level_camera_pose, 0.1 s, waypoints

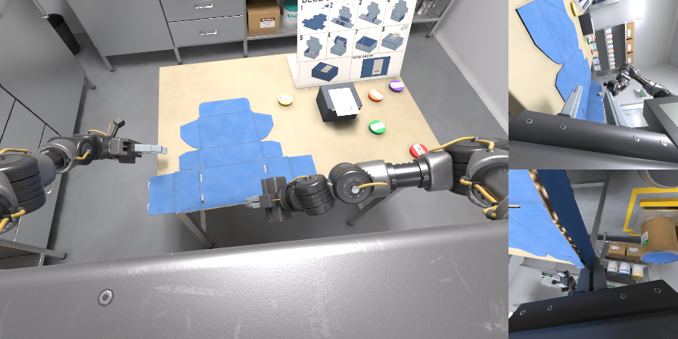R -11 670 236, -71 69 15, 15 35 -92, 3. L -283 648 396, 100 8 0, 8 -90 -43, 40. Base. Head -6 63. Camera 1579, 0 89 45, 100 0 0
R497668309429569515515535408003 L429662349600508500508410457040 B500500500 E500500

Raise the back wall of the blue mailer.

R498668309430570514515534407000 L429662349600509501508410457040
